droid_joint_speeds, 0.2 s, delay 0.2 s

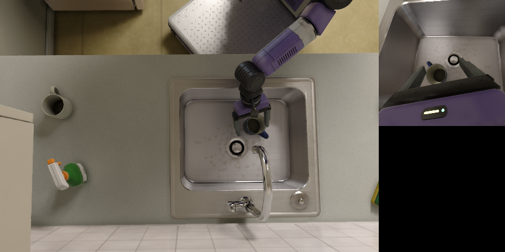R joints -119 76 109 115 -34 -69 101, 550 512 894, 21 53 -82, 93 -37 0, 100. Torso joints 468. Camera 808 434 2159, -7 -6 -100, -77 64 1

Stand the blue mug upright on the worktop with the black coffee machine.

[-0.09, 0.00, 0.06, 0.01, 0.02, 0.08, 0.04, 0.09, 0.000]
